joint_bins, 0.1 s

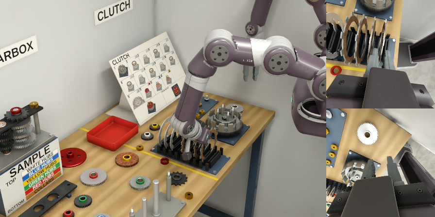R joints 22 26 27 114 -2 13 41, 352 -307 178, 0 -1 -100, -88 -47 1, 30. L joints 14 66 5 94 -127 -52 16, 425 134 116, -14 -69 -71, -98 20 0, 15. Torso joints 906. Base. Camera 90 1446 1019, 30 -81 -50, -94 -35 0

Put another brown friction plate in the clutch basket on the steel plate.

128 128 128 128 128 128 128 81 128 128 128 128 128 128 128 0 128 128 128 128
